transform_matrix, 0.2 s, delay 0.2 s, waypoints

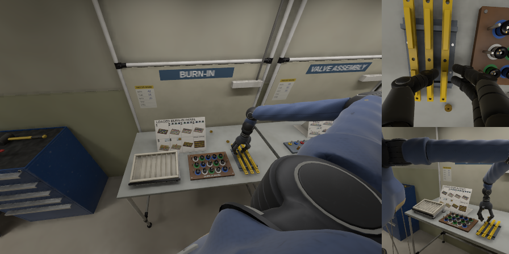R 429 -765 77, 0 1 -100, 51 86 1, 28, tips 0 -26 177, 15 25 179, -15 24 178. Base. Camera 122 -62 888, 62 -45 -64, -59 -81 0
matrix: -0.860 0.511 -0.003 0.429 0.511 0.860 0.010 -0.765 0.007 0.007 -1.000 0.077; gripper: 0.028; thumb: 0.000 -0.026 0.177; index: 0.015 0.025 0.179; middle: -0.015 0.024 0.178
base: 0.000 0.000 0.000

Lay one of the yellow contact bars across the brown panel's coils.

matrix: -0.861 0.509 -0.001 0.433 0.509 0.861 0.008 -0.767 0.005 0.006 -1.000 0.052; middle: -0.015 0.025 0.179
